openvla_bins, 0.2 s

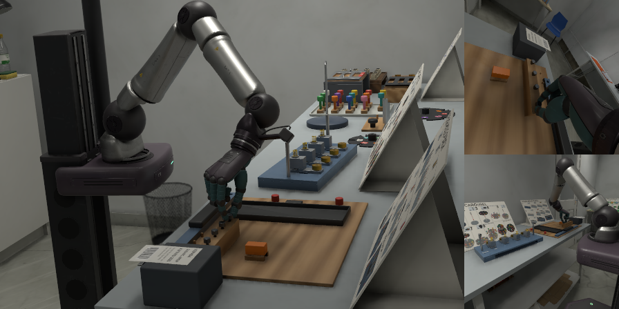R -6 126 1516, 1 98 21, -74 15 -65, 1, tips 15 35 124, 16 59 126, 7 43 70, -10 40 62, -21 40 56. Base. Camera 568, -6 -97 -25

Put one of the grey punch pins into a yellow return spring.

127 119 126 128 128 128 0 128 128 128 128 128 128 128 128 127 128 128 127 128 127 127 128 128 128
